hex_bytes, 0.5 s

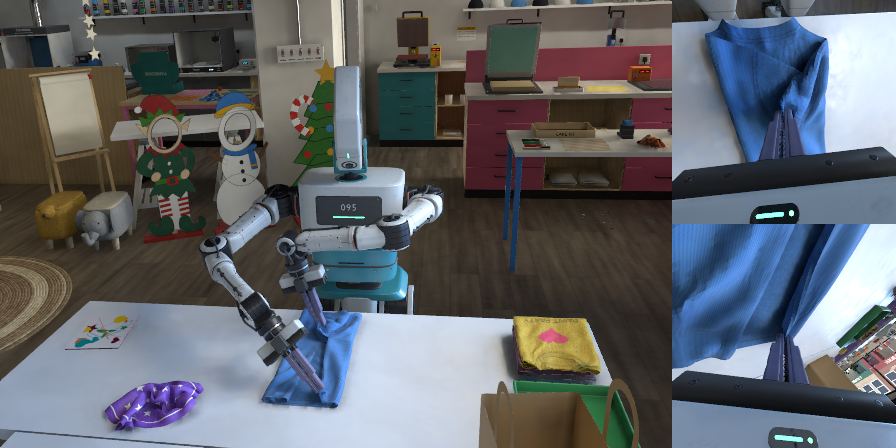R -84 930 1312, 61 67 -43, 78 -60 17, 3. L -85 917 1613, 30 95 -8, 94 -31 -15, 4. Base. Camera 1725, -1 35 94, 100 4 0

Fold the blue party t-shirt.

800800800800800800DF47F97FD7FA7FE8057EED86800800800
